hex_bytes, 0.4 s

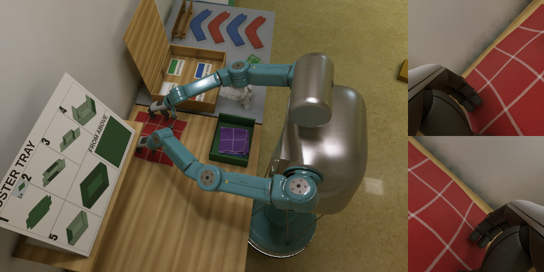R -220 1229 851, -2 100 1, -97 -2 26, 47, tips 15 16 124, 21 78 125, 4 78 125. L -267 1229 668, -2 100 0, 96 2 -26, 47, tips 15 -16 124, 21 -77 125, 4 -78 125. Base. Camera 1256, 0 85 52, 100 0 0

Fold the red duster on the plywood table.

7F682B8338008008008448008008008008008008008008007FC7DE8317F88047E3833800800800800800800800800800800800800
